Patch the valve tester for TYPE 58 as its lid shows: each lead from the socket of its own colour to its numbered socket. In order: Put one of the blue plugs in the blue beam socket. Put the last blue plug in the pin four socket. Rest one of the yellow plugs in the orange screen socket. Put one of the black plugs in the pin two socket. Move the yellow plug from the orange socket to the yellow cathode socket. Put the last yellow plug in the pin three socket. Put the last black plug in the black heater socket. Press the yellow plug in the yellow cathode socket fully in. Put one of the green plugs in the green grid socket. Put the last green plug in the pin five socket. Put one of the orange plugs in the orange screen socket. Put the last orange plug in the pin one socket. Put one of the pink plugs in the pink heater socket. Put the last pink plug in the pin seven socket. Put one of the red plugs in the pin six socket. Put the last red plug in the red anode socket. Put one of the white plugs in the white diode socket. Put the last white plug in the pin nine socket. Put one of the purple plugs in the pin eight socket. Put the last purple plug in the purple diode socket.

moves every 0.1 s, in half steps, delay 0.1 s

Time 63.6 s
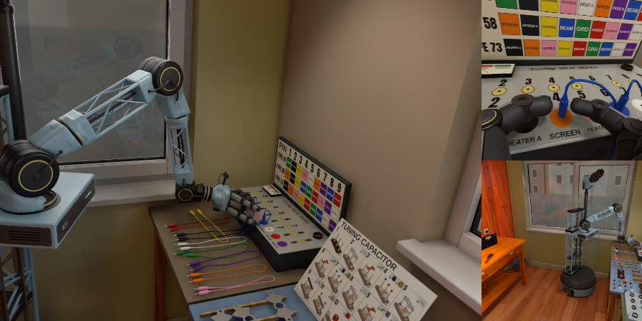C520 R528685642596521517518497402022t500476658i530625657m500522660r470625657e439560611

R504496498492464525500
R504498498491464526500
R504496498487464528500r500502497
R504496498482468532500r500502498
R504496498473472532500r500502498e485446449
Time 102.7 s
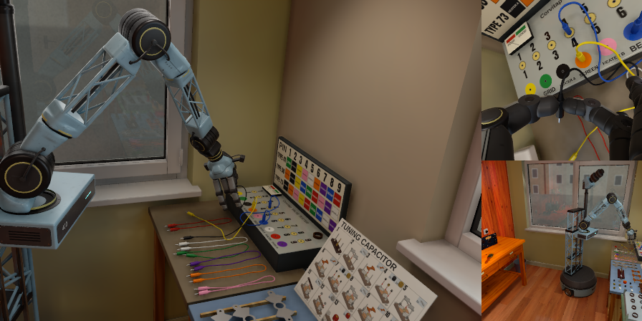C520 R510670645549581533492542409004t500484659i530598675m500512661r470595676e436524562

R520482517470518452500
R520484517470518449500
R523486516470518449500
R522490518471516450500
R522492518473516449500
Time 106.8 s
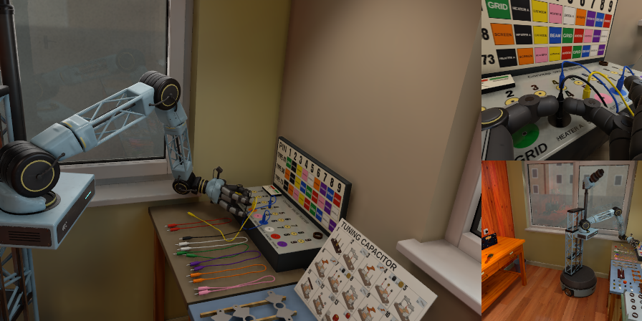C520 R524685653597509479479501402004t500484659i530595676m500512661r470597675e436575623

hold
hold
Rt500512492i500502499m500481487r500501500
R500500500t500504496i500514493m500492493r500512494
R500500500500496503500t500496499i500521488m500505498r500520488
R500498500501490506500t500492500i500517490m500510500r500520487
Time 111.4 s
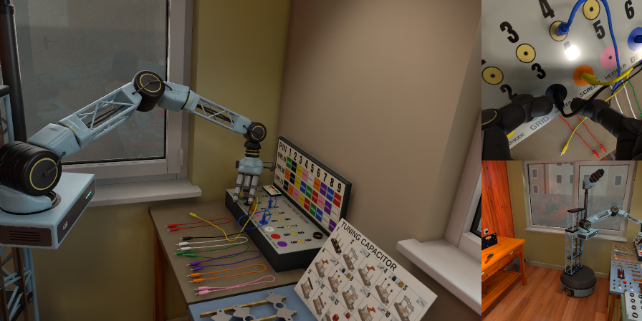C520 R524687653500598481477482404022t500476658i530625657m500522660r470623658e421578635

R500500500510500498500t500505500m500495500
R500500500m500495500
Rt500504500m500495500r500502498
Rt500504500m500495500
Rm500495500
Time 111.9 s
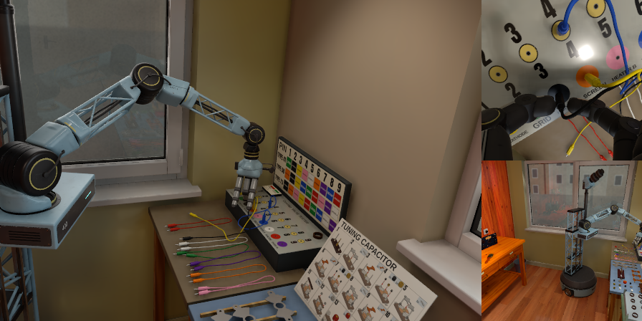C520 R524687654502600490477491403012t500481658i530625657m500516660r470622659e420572633

Rt500499500m500498500
Rt500502498i500499501m500494497r500502498
Rt500507495i500495504m500487492r500499501
Rt500512492i500492507m500481487r500495504
Ri500492506m500482488r500492506
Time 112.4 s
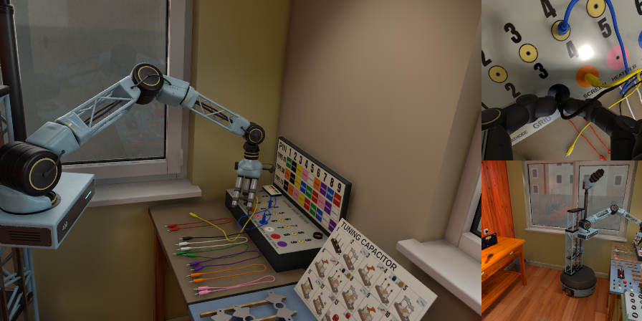C520 R524687653502600490477491403007t500482657i530621660m500512659r470620662e420573633

Rt500513494i500492506m500481489r500491507
Ri500492506r500492506
Ri500492505r500492505
Ri500492505r500496502
Rt500512493i500492505r500497502
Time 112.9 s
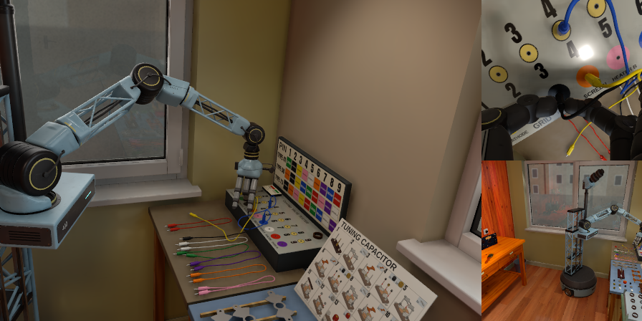C520 R524687654502600490477491403006t500483657i530609669m500512659r470608670e420573633

R498496499i500492505r500495503
R498492499501500498500i500492504r500494504
R498482499i500495503r500497502
R498470499501500498500i500496502r500498501
R500458500500500497500i500496501r500500499
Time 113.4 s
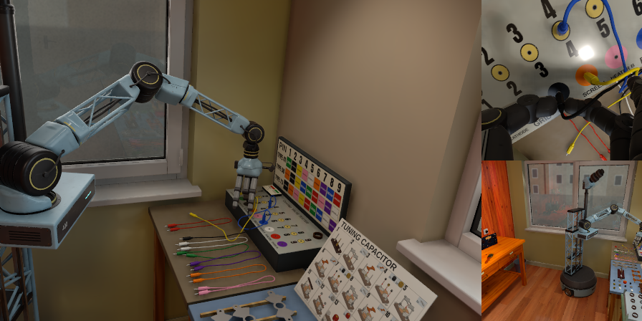C520 R524684653503600491476492403006t500483657i530599675m500512660r470603673e419570633

R500452500500500497500i500498501
R499444502501498498500i500498501r500499500
R502442501500494500500i500498501r500495502
R505450507500488500500
R508462512500480500500i500499500r500494503
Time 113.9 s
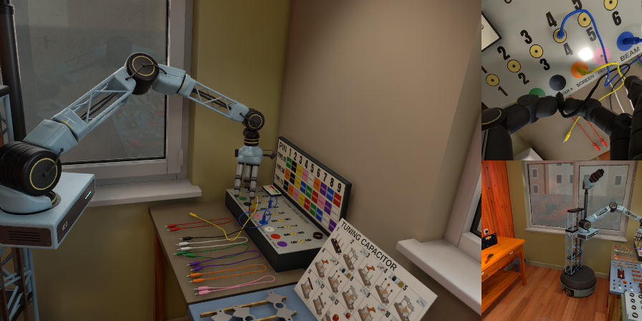C520 R525670654505600492481493402006t500483657i530595677m500512660r470598675e416562630

R512476517502470501500
R516486521502460501500
R520494527502452501500e519506493
R521496531502448501500
R521496531500448500500
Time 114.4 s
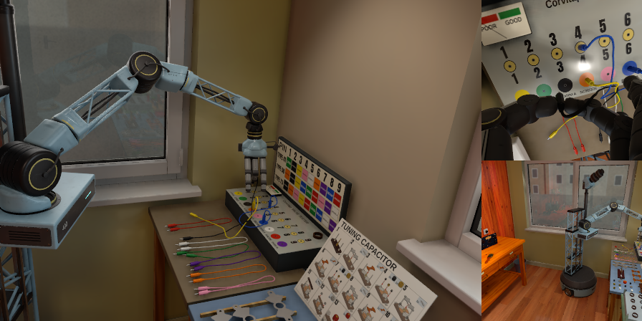C520 R528667660506600494513493401006t500483657i530595676m500512660r470595676e419562628

R523494529500448500500t500513493m500480488
R520494529501448498500
R520496529503448500500
R521500528501448498500
R521504528501452498500
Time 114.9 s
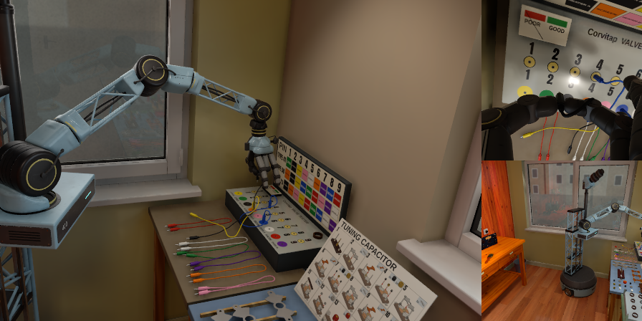C520 R535666668509600498562493421006t500483657i530595676m500512660r470595676e427565624

R516512524501460498500
R512520517500468500500
R508532512498478499500
R504540508501488498500
R500546503501496498500e501522511
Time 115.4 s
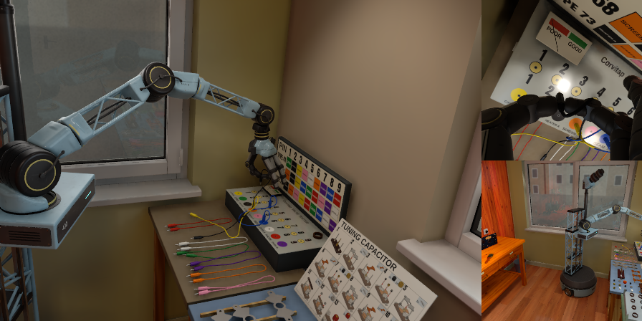C520 R538671673510600500579492440006t500483657i530595676m500512660r470595676e431569624

R501544498
R500542500
R500532500
R500520497
R498512499
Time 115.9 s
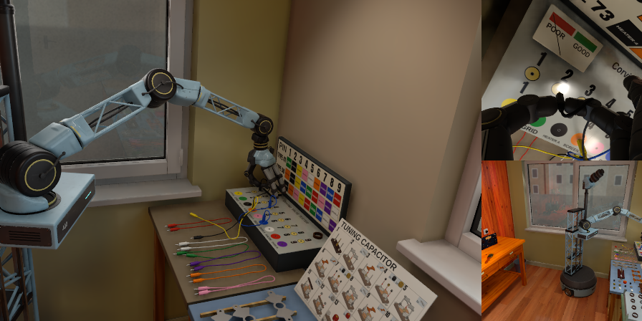C520 R538681673510599500580492440006t500483657i530595676m500512660r470595676e432574625

hold
hold
hold
hold
R501506498
R500510497501498498500
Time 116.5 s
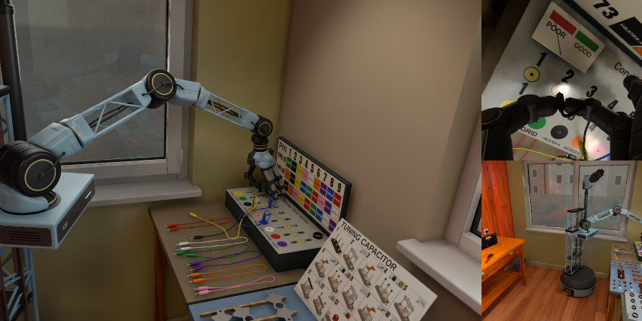C520 R538683673510599500580492440006t500483657i530595676m500512660r470595676e432575626

R498512499
R497508500
R500508500
R500508500
hold
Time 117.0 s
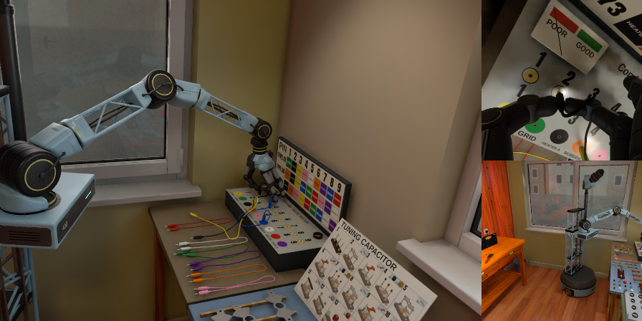C520 R538685673511599501580492441006t500483657i530595676m500512660r470595676e432575626

hold
hold
R501510498
R501520498
R501526498
R501528498
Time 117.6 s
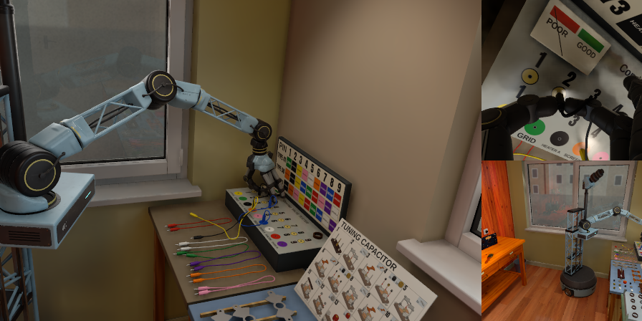C520 R538687673511599501580492441006t500483657i530595676m500512659r470595676e433576626

R501532496
R499536494
R497530497
hold
R501528498
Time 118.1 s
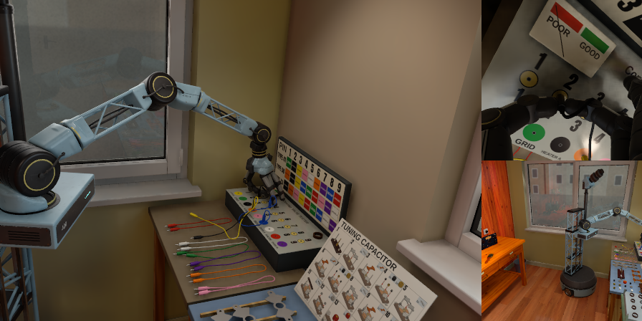C520 R538689673511599502580492441006t500483656i530595676m500513658r470595676e433577626

R503528497
hold
hold
R503514497t500511496i500503499m500482492r500503499
R503502497t500506499i500514493m500490497r500514492
R501494496t500496501i500524486m500504501r500522487
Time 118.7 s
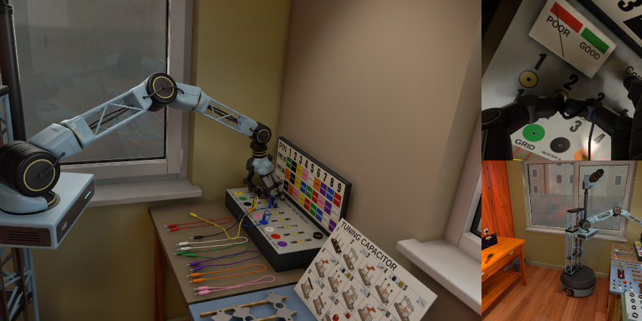C520 R538689673511599501580492441006t500483656i530597676m500513657r470597676e433577626

R499486494t500490501i500522486m500512502r500519488
R495472488t500486503i500517487m500517502r500516489
R488460480t500487502i500507494m500515502r500511491
R476458470t500494501i500505495m500509501
R469458462i500504496m500501500
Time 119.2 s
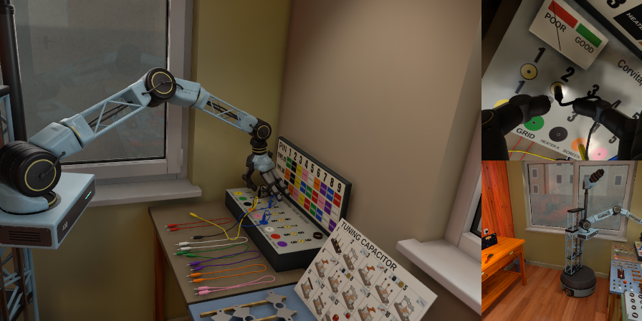C520 R536683670511599501580492441035t500470659i530621660m500528660r470622659e430569625

R469448459t500501499e465436489
R472440459e465438486
R476446470e472450487
R484460479m500499500
R493480489
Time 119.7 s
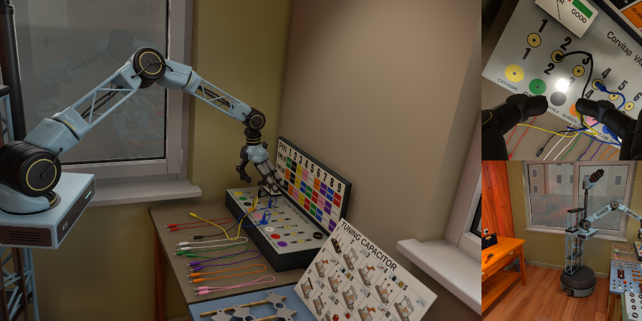C520 R529671661511599502580492441035t500470658i530621661m500528660r470625657e423556622

R498494496
hold
hold
R495500493502514501500t500501500i500504496m500498500
R490502487500530503500m500498499
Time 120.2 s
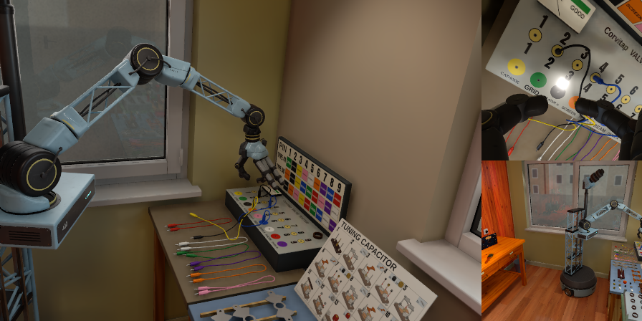C520 R528668660511599501580492441034t500470658i530621661m500528660r470625657e422554621

R484502476499552504500t500504498i500502498m500493497r500498502
R478502466499570504500t500503500i500505496m500498500r500500499
R474502463499578504500t500502499i500504496m500497499r500499500
R472502461497580503500t500505499i500501499m500493498r500496503e471510525
R474504463496582502500t500499500i500504496m500501501r500503497e471514528
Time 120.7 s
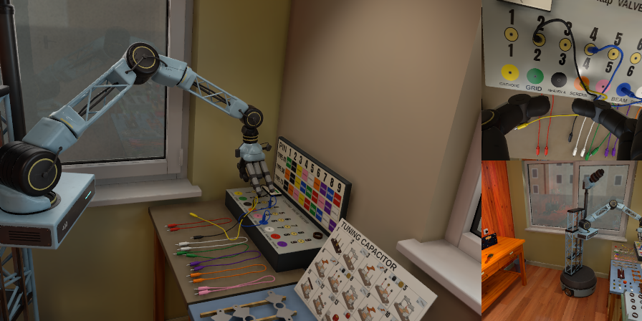C520 R523669652506600497536495407027t500473657i530621661m500523659r470620661e416554625

R475506464496578502500t500500501i500503497r500503497e475516526
R486510467496564502500i500503497r500508493e488520521
R498522475494548501500t500501501i500503497m500501501e500526516
R513538485497526500500t500501500i500503497e517532511
R525544489t500502500i500507494m500499500r500504496e527534505
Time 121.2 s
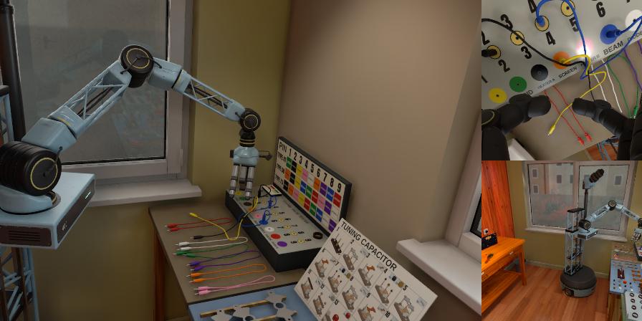C520 R519673644501600491478491403027t500474658i530617663m500524660r470621660e414560630

R529542490500502500500m500499500r500504496e533534501
R530536491
R529528493i500505496
R528524492t500501500m500499500r500503497
R521524494t500501499i500501499m500497499r500502498
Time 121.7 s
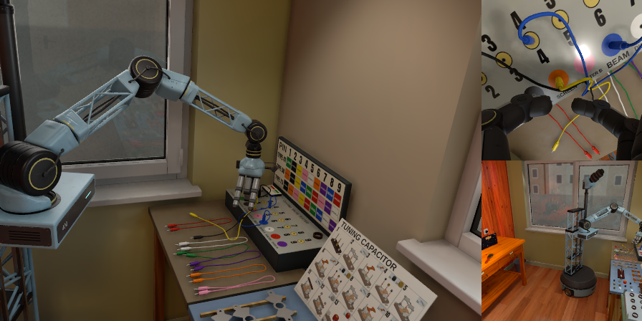C520 R526682642501600491476491403024t500475658i530623658m500523660r470622660e421567630

R514522496t500501500i500501499m500499500r500503497
R507518498t500501499i500499501m500498499r500503497
R501514498t500503499i500496504m500495498r500501499
R500508500t500507497i500493506m500489495r500498502
Rt500511495i500492507m500483492r500495504
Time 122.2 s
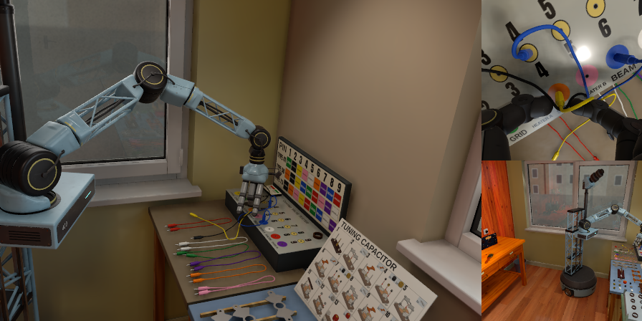C520 R529687641501600491476491403018t500477657i530623659m500518658r470619662e424571630

Rt500512495i500491507m500484492r500494505
Rt500511496i500493505m500486494r500493505
Ri500494504m500486494r500494504
Rt500511495i500495503r500495503
Rt500512495i500494504m500484493
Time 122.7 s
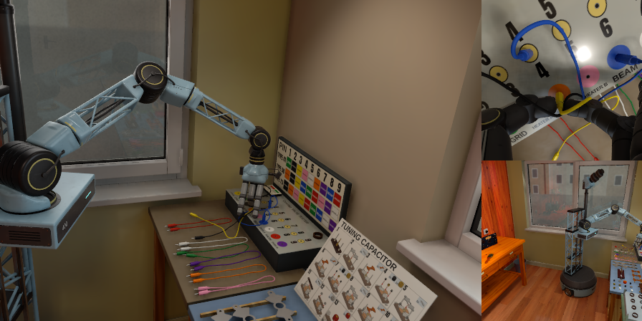C520 R529687641501600491476492403007t500482656i530611668m500513656r470609669e424571630

Rt500512494i500494504
Ri500495503r500506496
Rt500508496i500502498m500490496r500510494
Rt500499499i500514490m500501500r500517488
Rt500494501i500518487m500509503r500512491
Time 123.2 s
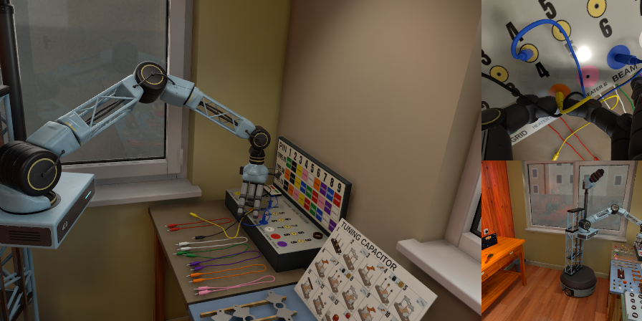C520 R529687641501600491476492403007t500482657i530604673m500512657r470606672e424570630

Rt500493501i500515489m500511503r500514489
Rt500493502i500510492m500511504r500507494
Rt500496501m500505502r500507494
Rt500499500m500501500
hold
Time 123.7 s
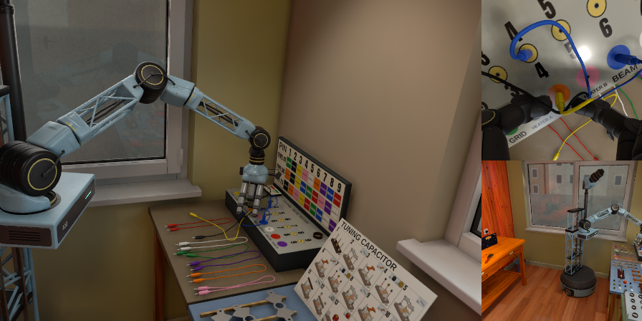C520 R529688641501600491476492403025t500475658i530624658m500524661r470623659e424571630

R494498501
R485496503
R475488505
R468480507t500501500m500498500
R474464507t500502499i500499501m500497499r500499501
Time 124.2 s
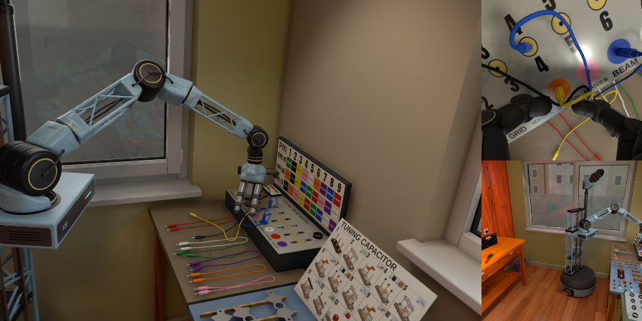C520 R526687642501600491476492403025t500475658i530625657m500523660r470625657e422569630

R482452503t500502500i500500499m500499500r500499500
R498446499499502502500t500501500i500499500m500499500
R518450494499506502500t500503499i500498501m500496498r500498502
R539466488500512500500t500499500i500503497m500499500r500503497e523510491
R552484484500518500500t500502499i500504497m500497499r500503497
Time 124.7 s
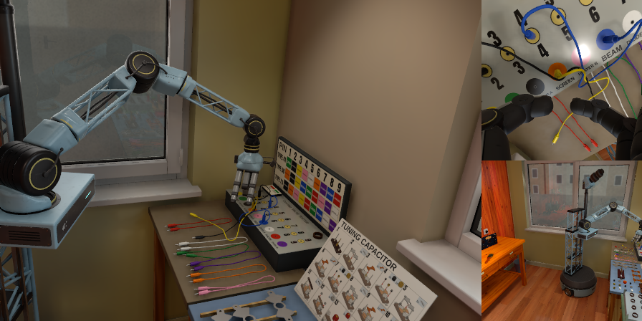C520 R525674642501600491474491404019t500477657i530619662m500520659r470620661e419563628

R550506484500518500500t500500501i500508493m500501502r500505496
R541522485500514500500i500505496m500501501
R525536492
R512544495
R501546498
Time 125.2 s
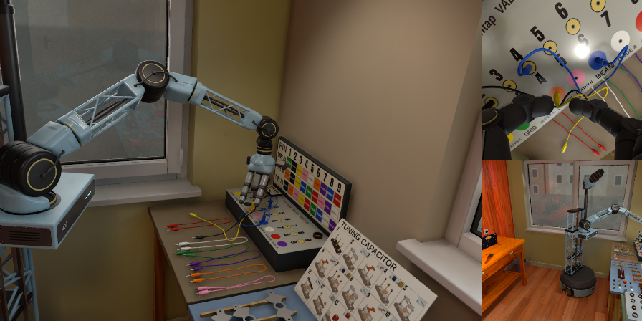C520 R535678639500600490463491408019t500477658i530624657m500520660r470623658e428571627

R494542501
R489530504
R484520507m500501500
R478510508
R477506509500502500500
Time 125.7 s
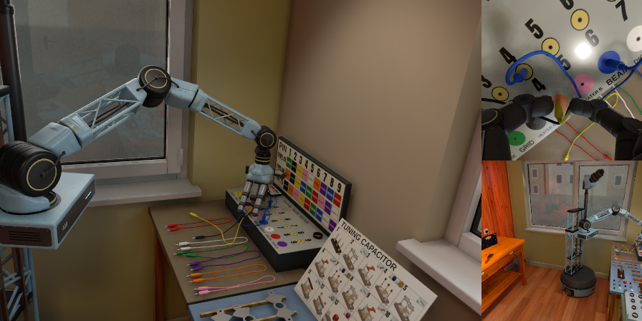C520 R533687640500600491463491408019t500477658i530624657m500520660r470624658e427573629

R481502507
R488502505
R493500502m500500501
hold
hold
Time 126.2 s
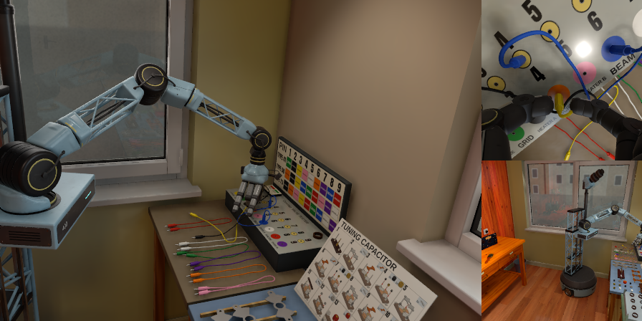C520 R529688641500600491462491408020t500477658i530624657m500521660r470624658e425572630

Rt500502500m500498500r500501499
Rt500505500m500494500
hold
Rt500499500m500494500
Rt500498500m500494499
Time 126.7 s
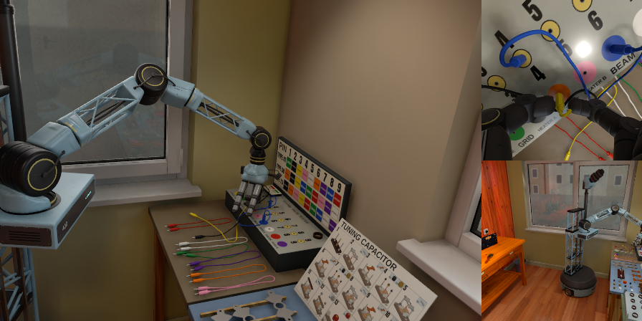C520 R529687641500600491462491408014t500480658i530624657m500517661r470623659e425572630

Rm500494499
Rm500494499
Rm500494499
Rm500494499
Rm500493499
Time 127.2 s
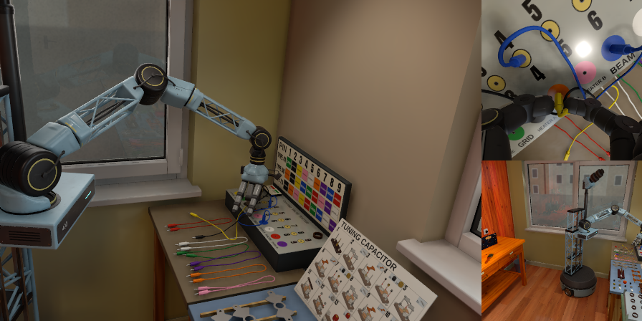C520 R529687641500600491462491408011t500478658i530624657m500512661r470623659e425572630

Rt500507497i500498501m500491495r500500499
Rt500512495i500495504m500484490r500497502
Rt500516492i500493506m500478485r500494505
Ri500492506m500478485r500493505
Ri500492506r500495504
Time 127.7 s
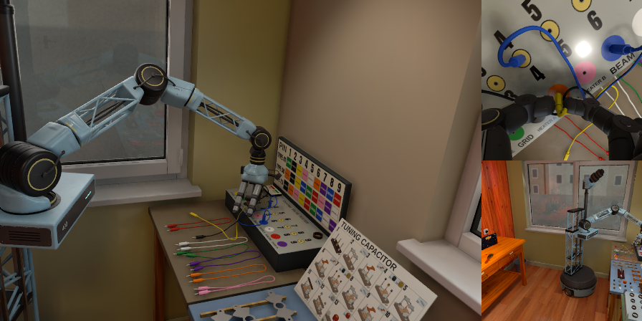C520 R529688641500600490462491408007t500481658i530619662m500511661r470615665e425572630

Ri500492506r500496503
Rt500514493i500492505r500499501
Ri500492505m500477485
R500496500501500498500i500492505r500499501
R500492500501500496500i500492505e488494505
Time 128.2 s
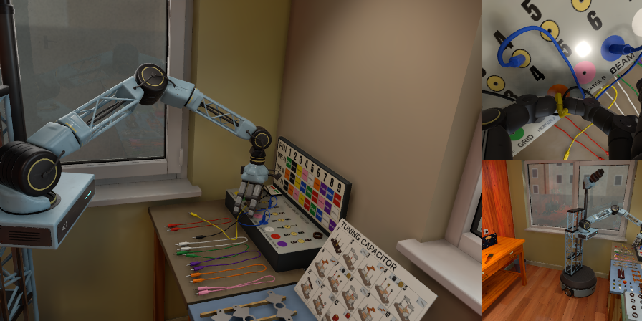C520 R529687641500600490462491408006t500481658i530608670m500511661r470609670e425572630

R497484500502500494500i500492505e481488507
R497474500504500493500t500514492i500494503m500476484
R497460500504500493500
R497452500502500494500
R497444500501500496500i500498500
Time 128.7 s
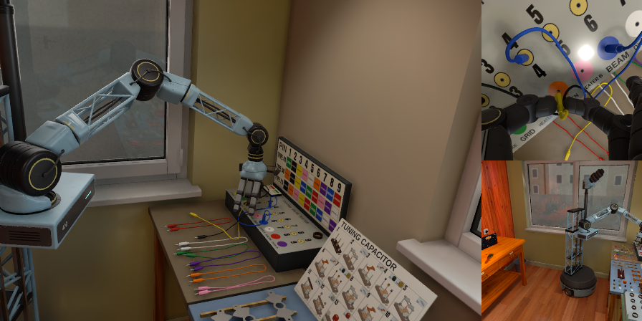C520 R529681641505600493462495408006t500482658i530597675m500511662r470607671e419566630

R496442502i500498501
R487446510500498500500i500498501
R475460524499496502500
R466470542500494500500
R457480555500492500500
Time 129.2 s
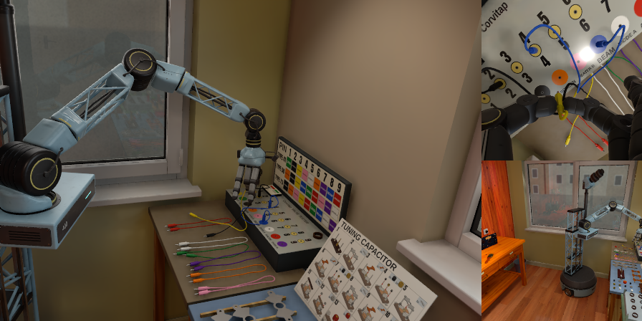C520 R525669645507600493464496407006t500482658i530595676m500511662r470606671e413559630

R454488571499490502500
R457494584499490502500e465514526
R467498590499490502500
R478500589499490502500
R490508578500492500500
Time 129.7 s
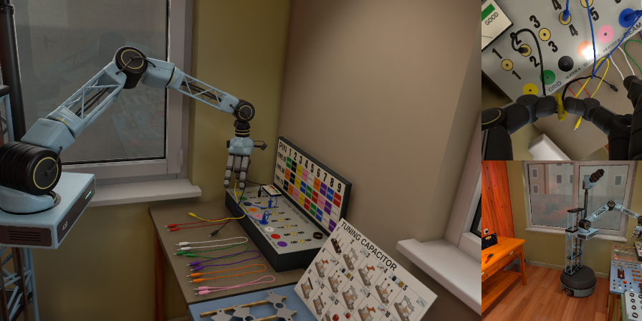C520 R515666665507599492472495404006t500482658i530595676m500511662r470606671e406562635

R497518563500494500500
R500530541500494500500
R504538524
R501546508
R499546504
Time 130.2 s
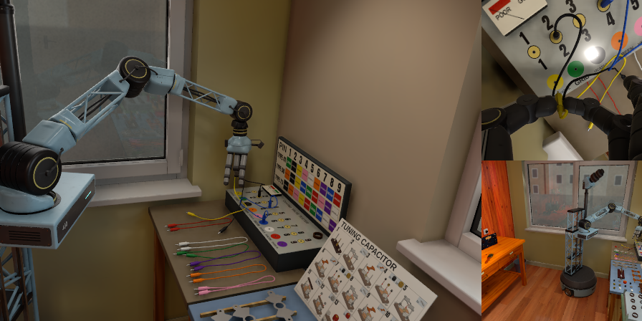C520 R514672677507599492476494403006t500482658i530595676m500511662r470606671e408569638

R498542499
R500534500
R501522498e498514506
R500514500
R498506499
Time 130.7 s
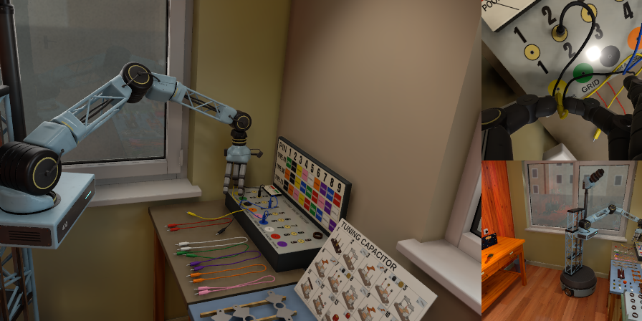C520 R514682678507599492476494403006t500482658i530595676m500511662r470606671e409575640

hold
hold
hold
R500500500
R500502500
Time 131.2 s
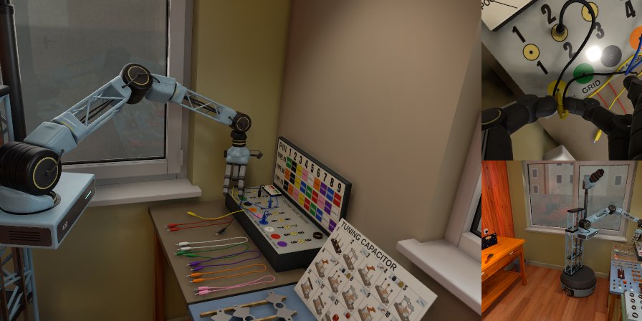C520 R514683678507599492476494403006t500482658i530595676m500511662r470606671e409575640

R501508498503500500500
R501510498
R501510498
R500510500
R500510500
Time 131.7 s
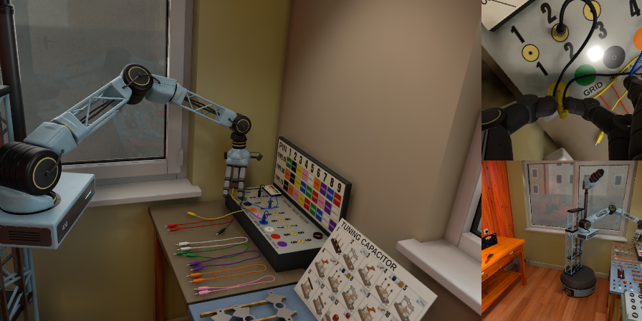C520 R514685678507600494476495403006t500482658i530595676m500511662r470606671e409575640

R498506499
hold
R500502500
hold
hold
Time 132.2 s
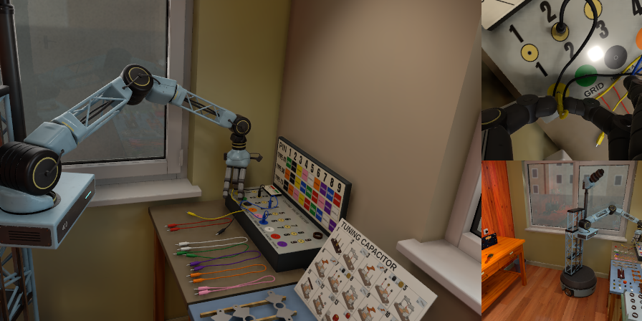C520 R514686678507600494476496403006t500482658i530595676m500511662r470606671e409576640

R500510500
R500520500
R500526497
R500530497
R496536499
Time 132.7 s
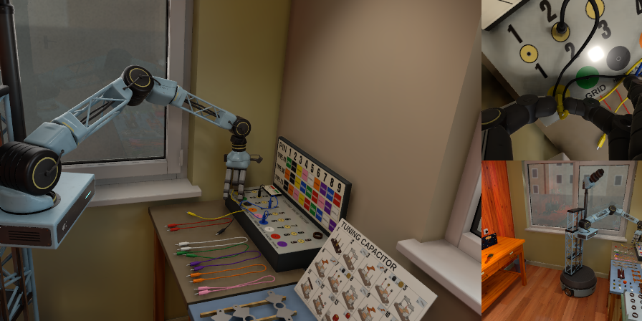C520 R514688678508600494476496403006t500482657i530595676m500511661r470606671e410576640

R493540499
R493534502
R496532502
R496530499
R495530496
